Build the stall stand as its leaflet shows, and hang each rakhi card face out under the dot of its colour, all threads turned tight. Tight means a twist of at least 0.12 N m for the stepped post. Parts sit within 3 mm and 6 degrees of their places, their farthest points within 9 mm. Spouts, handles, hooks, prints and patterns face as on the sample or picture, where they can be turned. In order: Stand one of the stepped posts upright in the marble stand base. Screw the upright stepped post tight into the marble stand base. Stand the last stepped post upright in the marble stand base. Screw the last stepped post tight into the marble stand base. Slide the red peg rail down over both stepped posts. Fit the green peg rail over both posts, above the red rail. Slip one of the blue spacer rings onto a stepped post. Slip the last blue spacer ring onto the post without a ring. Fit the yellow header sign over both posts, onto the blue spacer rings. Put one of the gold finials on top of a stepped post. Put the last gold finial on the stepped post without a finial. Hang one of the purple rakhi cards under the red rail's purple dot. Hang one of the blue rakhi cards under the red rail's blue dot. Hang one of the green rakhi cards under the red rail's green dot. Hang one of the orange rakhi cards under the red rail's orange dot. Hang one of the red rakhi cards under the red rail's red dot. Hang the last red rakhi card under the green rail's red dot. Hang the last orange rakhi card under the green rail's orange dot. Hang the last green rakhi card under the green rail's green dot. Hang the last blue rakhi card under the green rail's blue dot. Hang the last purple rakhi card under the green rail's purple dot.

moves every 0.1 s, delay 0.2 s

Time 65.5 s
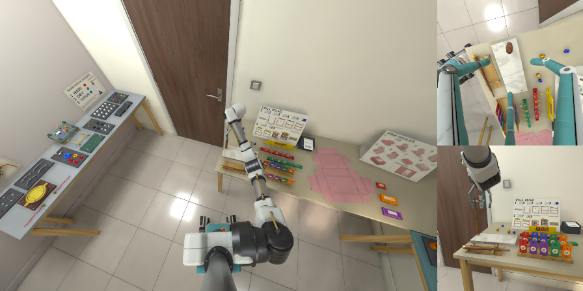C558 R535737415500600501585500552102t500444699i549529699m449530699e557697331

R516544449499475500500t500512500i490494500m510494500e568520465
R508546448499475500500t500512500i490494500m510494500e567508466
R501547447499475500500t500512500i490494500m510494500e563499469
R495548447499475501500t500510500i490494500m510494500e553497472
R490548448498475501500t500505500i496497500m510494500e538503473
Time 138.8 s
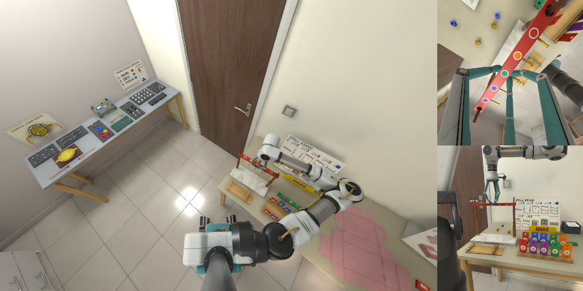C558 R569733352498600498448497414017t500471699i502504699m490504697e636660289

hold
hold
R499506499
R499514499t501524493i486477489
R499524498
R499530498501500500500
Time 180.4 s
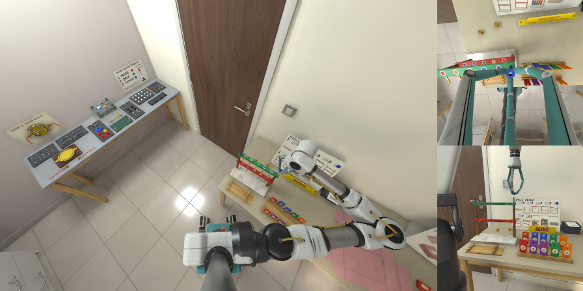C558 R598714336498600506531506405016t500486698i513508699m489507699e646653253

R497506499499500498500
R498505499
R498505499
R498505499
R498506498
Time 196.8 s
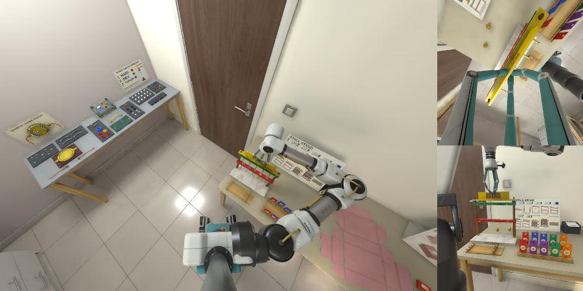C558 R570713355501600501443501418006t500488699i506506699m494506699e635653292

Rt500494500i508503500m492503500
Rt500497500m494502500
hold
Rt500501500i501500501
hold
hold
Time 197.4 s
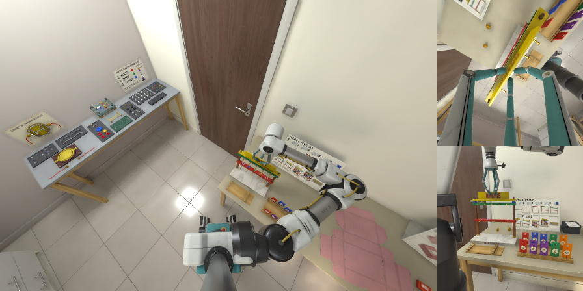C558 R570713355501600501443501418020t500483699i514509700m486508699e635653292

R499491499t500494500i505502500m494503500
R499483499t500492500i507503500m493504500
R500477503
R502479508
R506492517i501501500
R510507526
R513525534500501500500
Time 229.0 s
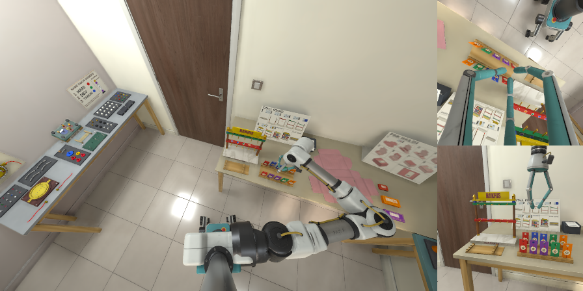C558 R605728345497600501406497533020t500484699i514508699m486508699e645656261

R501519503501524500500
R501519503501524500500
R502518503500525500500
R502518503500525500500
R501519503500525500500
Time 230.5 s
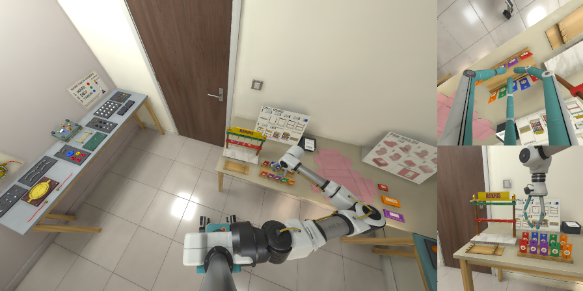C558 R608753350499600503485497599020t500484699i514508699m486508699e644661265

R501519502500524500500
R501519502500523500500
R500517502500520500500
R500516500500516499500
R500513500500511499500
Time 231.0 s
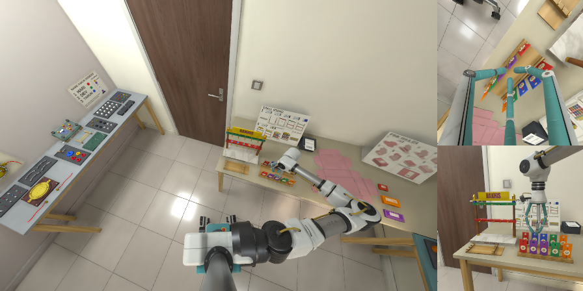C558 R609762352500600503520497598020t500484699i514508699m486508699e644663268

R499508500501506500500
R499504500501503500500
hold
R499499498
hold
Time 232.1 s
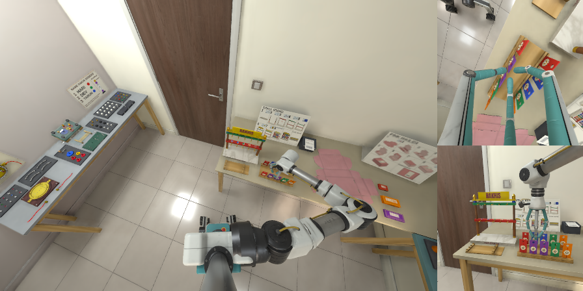C558 R610768352501600504532496595020t500484699i514508699m486508699e643665270

hold
hold
Rt500502500i498499500m502499500
Rt500505500i496498500m504498500
hold
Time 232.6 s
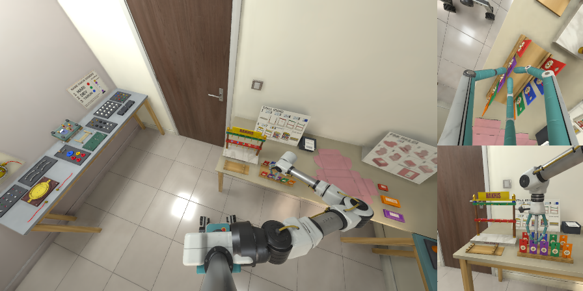C558 R610773353501600504532496595020t500484699i514508699m486508699e642667271

Rt500505500i496498500m504498500
Rt500505500i496498500m504498500
Rt500505500i496498500m504498500
Rt500505500i496497500m504498500
Rt500499500i496497500m500499500
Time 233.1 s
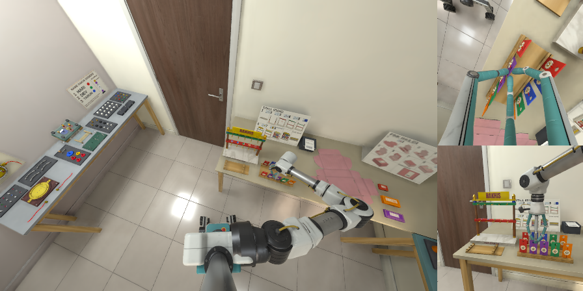C558 R610774353501600504532496595008t500490699i509505699m491505699e642667271

Ri495496500
Rt500503499i498498499m501498499
Rt500508498i494496497m507496498
Rt500512496i490494494m512493495
Ri490493495
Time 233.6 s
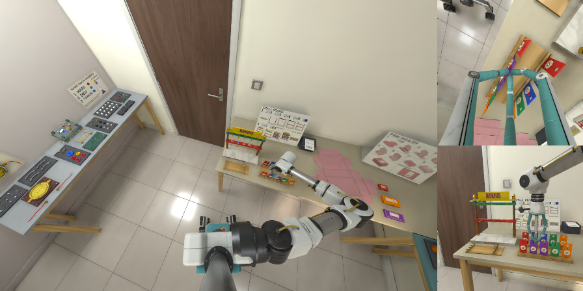C558 R610773353501600504532496595004t500491700i505504700m492504699e642667271

Rm509493496
Ri491492496
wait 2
R499490499
R498482500
R493475508501500500500
R485473518502500499500
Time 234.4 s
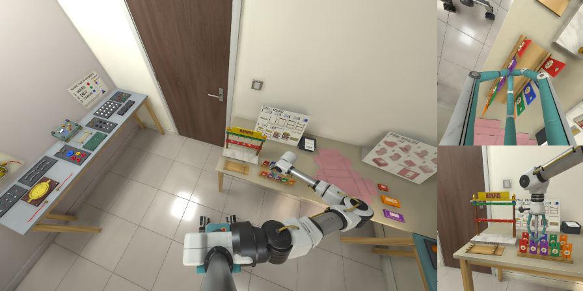C558 R610773352501600504532496595001t500493699i504504699m495504699e642667271

R474476531504499498500
R463480541505499498500
R454484545506498498500
R448488545507498498500e480512543
R443490542508498498500e478511543
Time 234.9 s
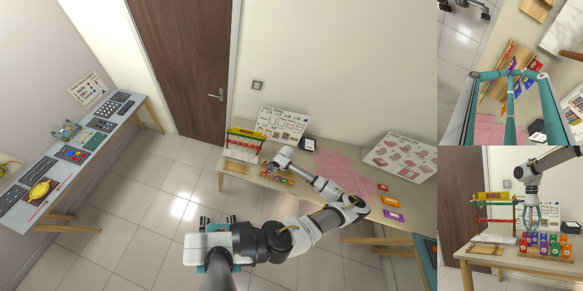C558 R601763364503600508531492595001t500493699i504504699m495504699e639669280

R441492539508498497500
R438494535508499498500
R435495532507499498500i492492496
R434496529507499498500
R432497527507498498500
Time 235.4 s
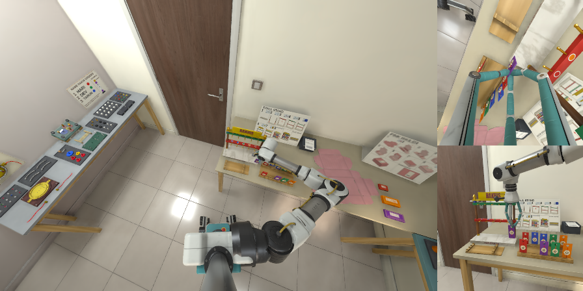C558 R581760380505598517529482594001t500493699i504504699m495504699e631673295

R432497524508498498500e463513537
R431498522508498498500e461512536
R431498521508498498500e458511535
R432499522508498498500e455513533
R440499525507498499500e456512529
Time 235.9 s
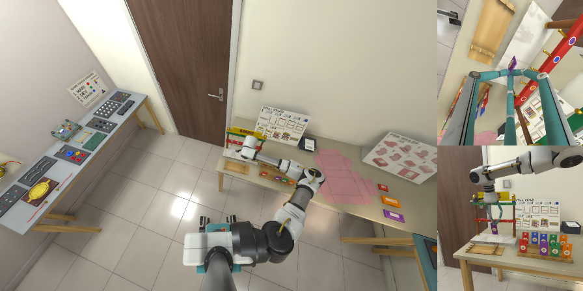C558 R554759392508596527526472592001t500493699i505504699m495504699e616679311

R450500527506498499500e459508525
R468499526
R483499522503499500500
R494499514502500500500
hold
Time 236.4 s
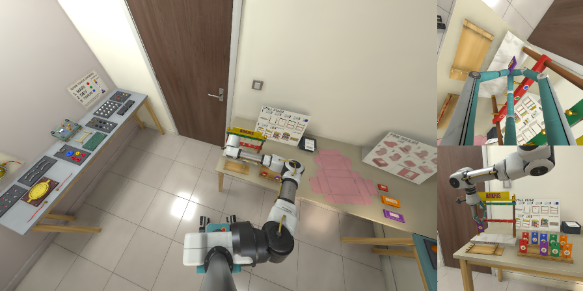C558 R531759403509593535523464590001t500493699i505504699m495504699e598683324

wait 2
R499498499
hold
R500498501
R501498506499500500500
R502499509
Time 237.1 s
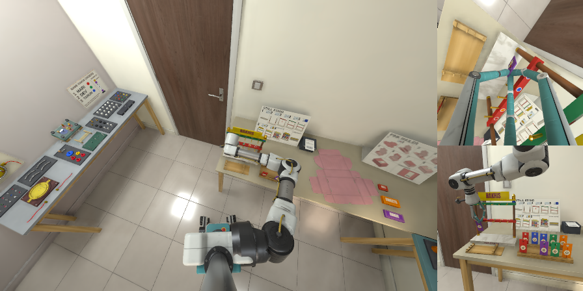C558 R530760407509593537523462590001t500493699i505504699m495504699e596683325

R503499511501500499500
R502500510503500499500
R502500508504500499500
R501500506504500499500
R501500504504500499500
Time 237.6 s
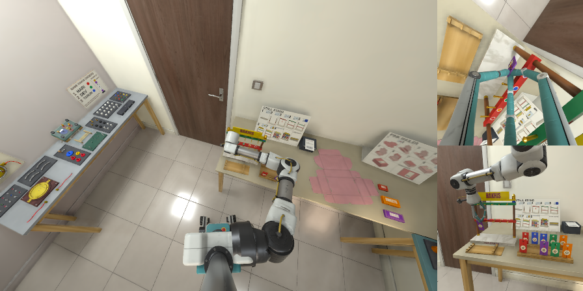C558 R531760410509592537523462590001t500493699i505504699m495504699e595683326

R500501503504500499500
R500501502503500499500
R500500501503500499500
R500499501i493492496m508493496
hold
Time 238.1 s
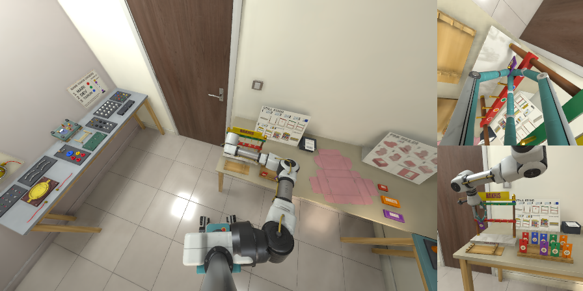C558 R532760413511590542522457587001t500493699i505504699m495504699e595684325

hold
hold
Rt500505498i496496498m504496498
Rt500501500i500500501m500500501
Rt500499500i501500500m499501500
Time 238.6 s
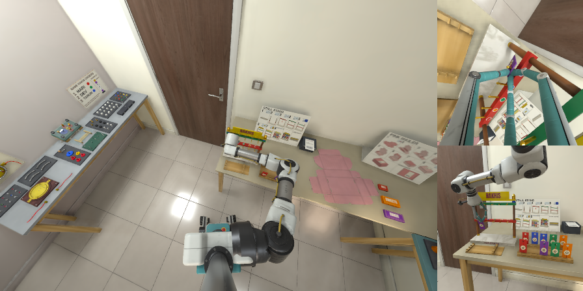C558 R532760414511590543522455587001t500493699i505504699m495504699e595685325

Rt500498500i502501500m499501500
Rm498501499
Rt500497500i503501500m497501500
Rt500494500i508503500m494503500
Rt500495500i509503500m495502500
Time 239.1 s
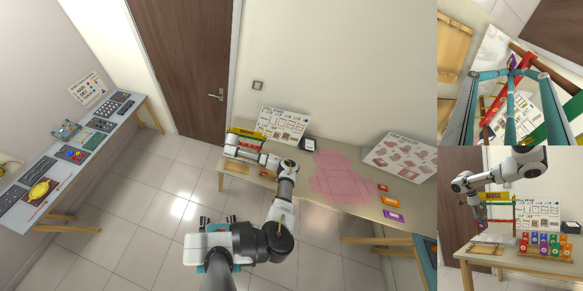C558 R532760414511590543522455587005t500490700i506505699m493506699e595685325

Ri510503500
Ri509502501
R498496498
R497491496502500500500i508501502
R494488493503501499500
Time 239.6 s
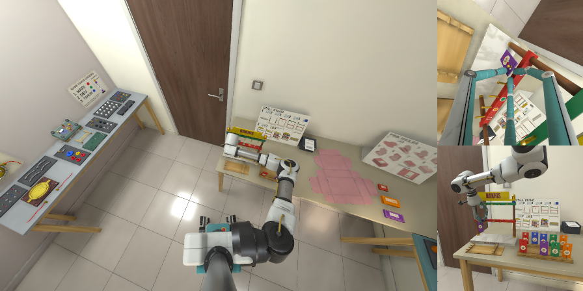C558 R532760414511589543522455587017t500485700i511508698m487508699e595685325

R491489489504501499500i498499501
R487494486504502499500i495499500
R486503485503502499500e497505500
R488509488e495506501
R493513493501501499500e497505500
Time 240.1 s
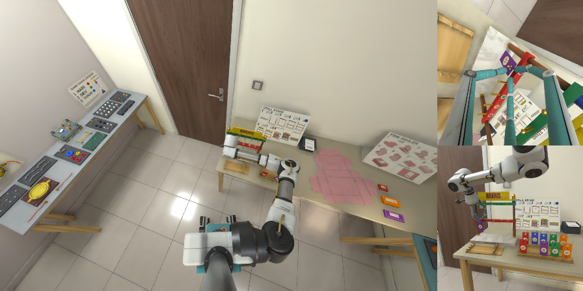C558 R530757411512588546523452585020t500485700i516508700m487508699e595685325

R496511496e498506499
R498507498
hold
R499500499
hold
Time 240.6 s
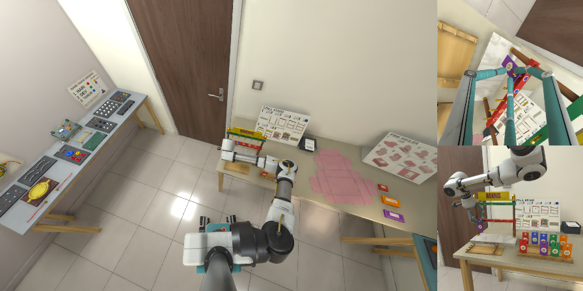C558 R527761408514587548524450584018t500485700i514508700m487508699e594687325

hold
R500499501
R500499503
R500499504
R500498505
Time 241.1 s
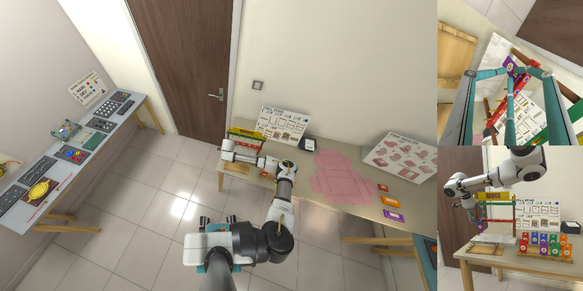C558 R527761408514587548524450584018t500485700i514508700m487508699e594687325

R500498505
R500498504501499500500
R500499502
hold
R500499499500500500500
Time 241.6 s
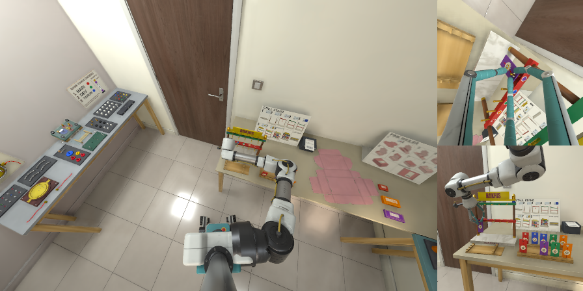C558 R528761411514587548524450583018t500485700i514508700m487508699e593687325

hold
R499499499
hold
R498499495t500498500i501500500m498500501
R496499487
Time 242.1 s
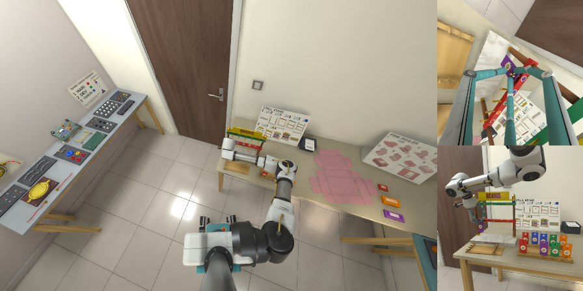C558 R528761411513587548523450583018t500485700i514508700m487508699e593687325

R495498479t500499500
R495498472
R504497469498500500500e516499491
R519497469496501501500e527494486
R536496472494501502500e537490480
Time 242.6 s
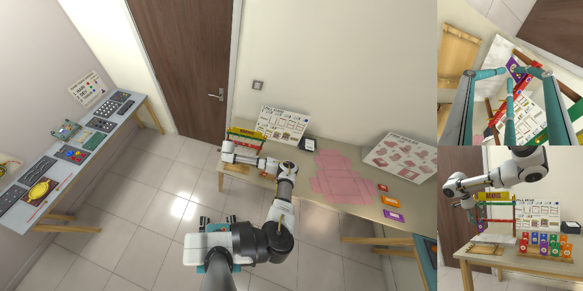C558 R527761405513587548523450583021t500483700i515508700m486508700e595688324

R551496475493502502500e544487474
R559495477491502502500e547484470
R563495479491502502500e546482468
R564495482490502503500e544481466
R566496484490502503500e540481466
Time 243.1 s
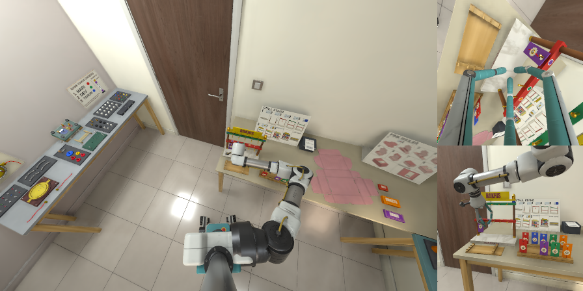C558 R544761393512591540526458587021t500483700i515508700m486508700e609684316

R566496485490502503500e536481466
R566496486491502503500e532481467
R566497487491502503500
R566498487491502503500
R567499488491502503500
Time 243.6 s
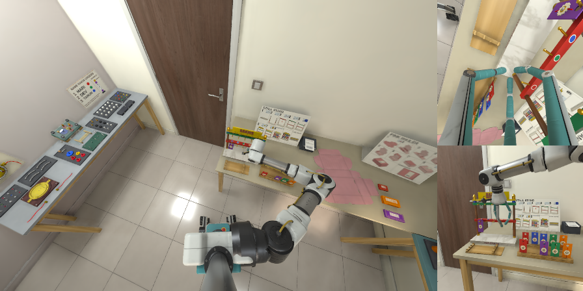C558 R571760387508596527530472591021t500483700i515508700m486508700e625677302

R567500489490502503500
R567502489490502503500
R566503490491501503500
R563506490492501502500
R556508491493501502500e505494493
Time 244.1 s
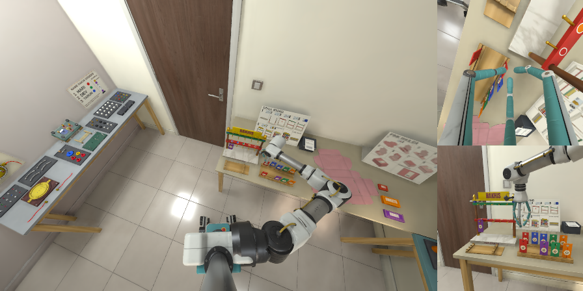C558 R599761382504599513533486593021t500483700i515508700m486508700e634671291

R544510493494501501500
R529512496496501501500
R516510498
R507506498
hold
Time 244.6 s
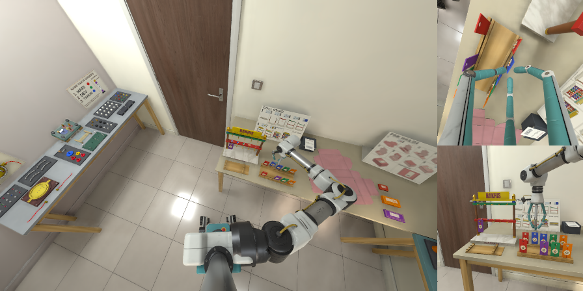C558 R618765378501600504535495594021t500483700i515508700m486508700e636669287

hold
hold
R499506500
R499513500
R499518500500499500500
R499518500
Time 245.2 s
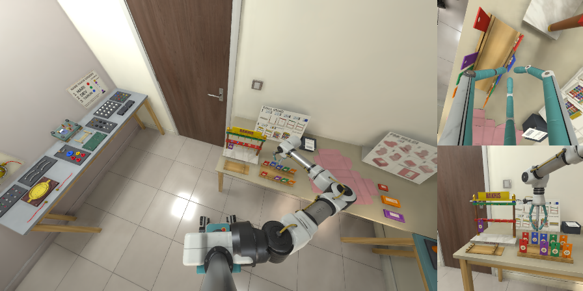C558 R620767378501600504535496594021t500483700i515508700m486508700e635669287

R499512499
hold
hold
Rt500503500i497498500m504498500
Rt500505500i495497500m505497500
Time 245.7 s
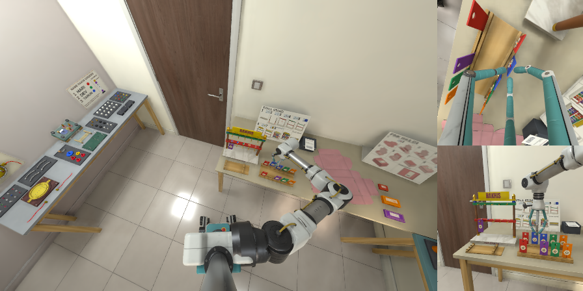C558 R620773378501600504534496594021t500483700i515508700m486508700e634672289

Rt500505500m506497500
Rt500505500i495497500m506497500
Rt500505500i495497500m506497500
Rt500505500i495497500m506497500
Rt500501500i495497500m502499500
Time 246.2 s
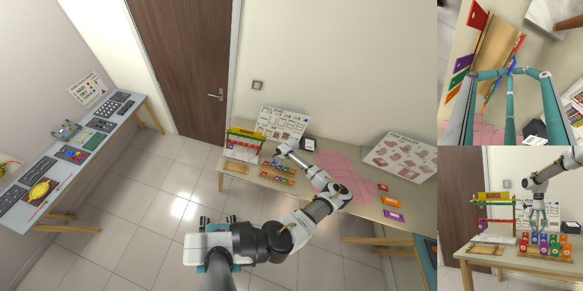C558 R620773378501600504534496594009t500489700i510505700m492505700e634672289

Rt500504499i496498498m504497498
Rt500508496i491495495m509494495
Rt500510496i489494494m511492494
hold
Rm511493495
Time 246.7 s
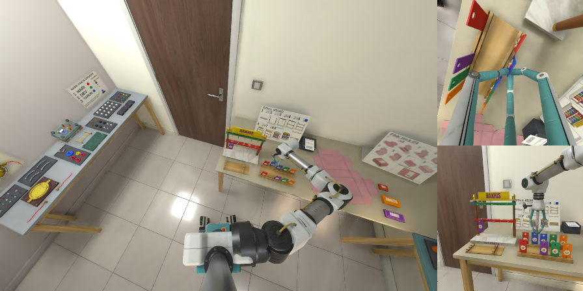C558 R620773378501600504534496594001t500492699i505504699m496504700e634672289

hold
hold
R499491499
R498482499
R491475503501500499500
